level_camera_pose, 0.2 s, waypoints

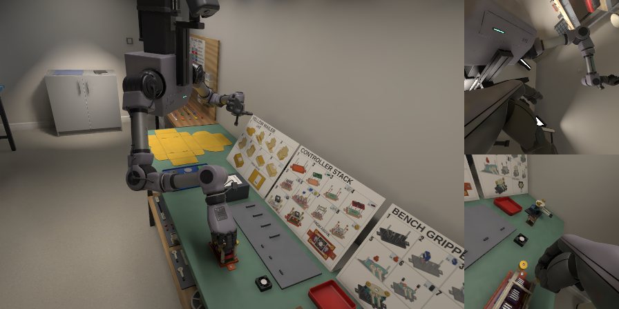R 27 637 647, 1 100 0, 43 0 -90, 0, tips 21 52 118, 21 59 124, 5 59 125, -12 43 55, -28 40 51. L 71 378 1257, 50 -18 -85, 83 39 40, 96, tips 15 12 123, 26 -105 124, 5 -106 125, -16 -106 122, -40 -102 103. Base. Camera 727, 3 44 90, 100 -7 0
R507659412501600500543500410000t500500500i500500500m500500500r500500500l500500500 L518594564550482415583539540096t500500500i500500500m500500500r500500500l500500500 B500500500

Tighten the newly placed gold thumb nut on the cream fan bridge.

R505659412500600500543500410000t497507497i499492497m500490495r500499502 L518595564550482415583539540096
